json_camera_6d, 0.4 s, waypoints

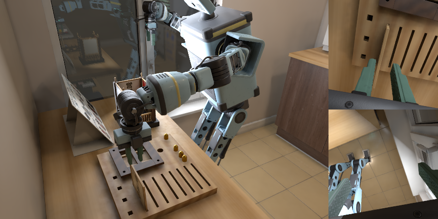R -87 -446 1628, 1 87 49, -31 -46 83, 110. L -98 166 840, 1 87 50, 90 -23 37, 26. Base. Camera 757, -1 -87 -49
{"right": {"position": [-0.087, -0.446, 1.628], "rotation": [-0.952, 0.161, -0.261, -0.306, -0.464, 0.831], "gripper": 0.110}, "left": {"position": [-0.098, 0.166, 0.840], "rotation": [-0.439, -0.440, 0.783, 0.898, -0.229, 0.375], "gripper": 0.026}, "base": [0.000, 0.000, 0.000]}

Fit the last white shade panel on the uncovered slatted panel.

{"right": {"position": [-0.087, -0.446, 1.628], "rotation": [-0.952, 0.162, -0.260, -0.306, -0.464, 0.831], "gripper": 0.110}, "left": {"position": [-0.096, 0.176, 0.830], "rotation": [-0.438, -0.437, 0.786, 0.899, -0.226, 0.375], "gripper": 0.026}, "base": [0.000, 0.000, 0.000]}
